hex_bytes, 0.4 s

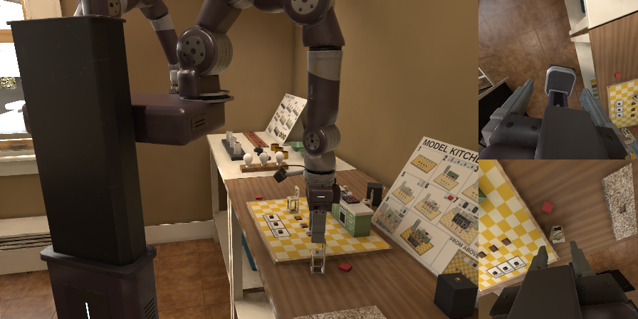R 173 388 718, 0 100 0, -11 0 -99, 46. L -218 237 1284, 0 100 0, 94 0 -34, 94. Base. Camera 493, -1 28 96, 100 2 0

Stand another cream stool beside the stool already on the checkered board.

80980B93180080080082F800800800800800800000800800800
